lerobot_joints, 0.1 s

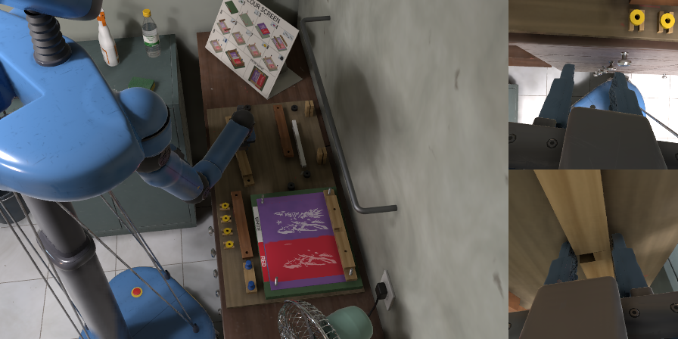R joints -18 20 74 13 -78 139, 572 -1 33, 18 29 -94, -85 53 0, 40. L joints -45 -22 128 0 -71 0, 321 -24 107, 40 -40 -82, -71 -70 -1, 40. Torso joints 827. Base. Camera -343 -992 1547, 45 45 -77, 71 -71 0
{"right_j1.pos": -18.3, "right_j2.pos": 19.5, "right_j3.pos": 73.9, "right_j4.pos": 13.1, "right_j5.pos": -78.1, "right_j6.pos": 139.0, "right_grip.pos": 42, "left_j1.pos": -45.0, "left_j2.pos": -22.2, "left_j3.pos": 127.8, "left_j4.pos": -0.1, "left_j5.pos": -71.0, "left_j6.pos": -0.5, "left_grip.pos": 43, "t1.pos": 826.9, "forward.pos": 0.0, "left.pos": 0.0, "turn_left.pos": 0.0}

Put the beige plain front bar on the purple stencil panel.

{"right_j1.pos": -18.3, "right_j2.pos": 19.5, "right_j3.pos": 73.8, "right_j4.pos": 13.1, "right_j5.pos": -78.0, "right_j6.pos": 139.0, "right_grip.pos": 25, "left_j1.pos": -45.0, "left_j2.pos": -22.2, "left_j3.pos": 127.8, "left_j4.pos": -0.1, "left_j5.pos": -71.0, "left_j6.pos": -0.5, "left_grip.pos": 43, "t1.pos": 826.9, "forward.pos": -0.1, "left.pos": -0.1, "turn_left.pos": 0.0}
